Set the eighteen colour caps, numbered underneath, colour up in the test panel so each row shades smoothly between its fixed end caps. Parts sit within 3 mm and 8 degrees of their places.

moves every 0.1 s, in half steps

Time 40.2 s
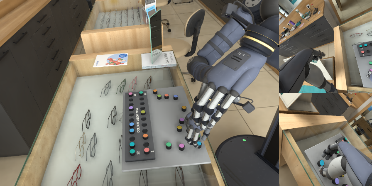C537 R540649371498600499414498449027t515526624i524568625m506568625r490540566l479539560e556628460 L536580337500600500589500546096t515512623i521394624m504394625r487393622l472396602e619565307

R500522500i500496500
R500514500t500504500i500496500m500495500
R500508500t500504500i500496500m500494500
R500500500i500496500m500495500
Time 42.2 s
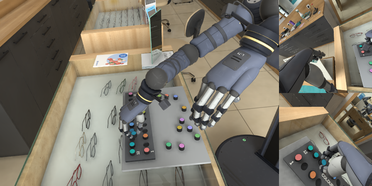C537 R482645381499600499406499465015t515530625i524561625m507560626r490541562l479540556e544612460 L536580337500600500589500546096t515512623i521394624m504394625r487393622l472396602e619565307

R485514503
hold
hold
hold
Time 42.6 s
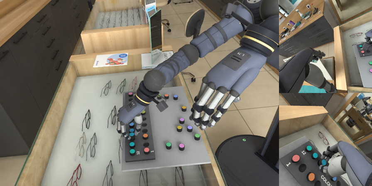C537 R481646381498600499406498465015t515530625i524561625m507560626r490541562l479540556e544612459 L536580337500600500589500546096t515512623i521394624m504394625r487393622l472396602e619565307

R500506500
R498512499
R498512499t499505499r500500499l500500499
R500508500t499503499i500499500m500498499
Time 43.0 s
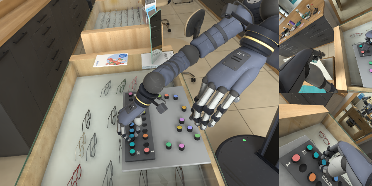C537 R480649381498600499406498465015t515530625i524560625m507560626r490541561l479540555e544613459 L536580337500600500589500546096t515512623i521394624m504394625r487393622l472396602e619565307

R500506500t500501500m500499500l501500500
Rt501499500i500501500m500501500r500500501l500500501
Rt501498500i500502500m500502500
R501494498t500497500i500504500m500504500
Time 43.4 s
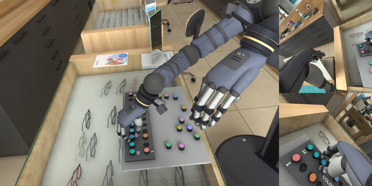C537 R480649381498600499406498465018t515529625i524562626m507562626r490541562l478540556e545613459 L536580337500600500589500546096t515512623i521394624m504394625r487393622l472396602e619565307

R500484500t500496500i500505500m500505500
R503478499i500505500m500506500r500500502l500500501
R513480498t500499500l501499502
R526486494500498500500r500500502l501499503
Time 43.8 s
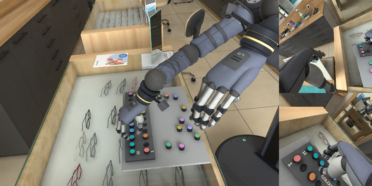C537 R482645380498600499406498465027t515525625i524567626m507568626r490541563l479539557e544612459 L536580337500600500589500546096t515512623i521394624m504394625r487393622l472396602e619565307

R547490489500496500500r500500502
R566490484500494500500r500500502e506512510
R584492480501492498500l500500501e509516509
R596496475501492498500e512522502
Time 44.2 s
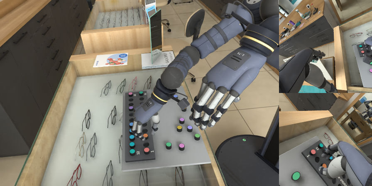C537 R498643377498600499408498460027t515526625i524568626m507568626r490541566l479539559e546615461 L536580337500600500589500546096t515512623i521394624m504394625r487393622l472396602e619565307

R601500473500492500500
R599504474500490500500
R588506477501492498500
R575508480501494498500
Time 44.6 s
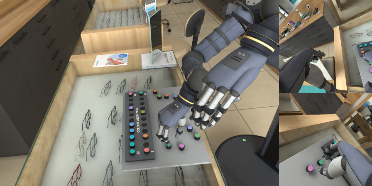C537 R519644371498600499411498455027t515526625i524568626m507568626r490541566l479539559e550621460 L536580337500600500589500546096t515512623i521394624m504394625r487393622l472396602e619565307

R554516484500494500500
R533522490
R515516497
R504504500
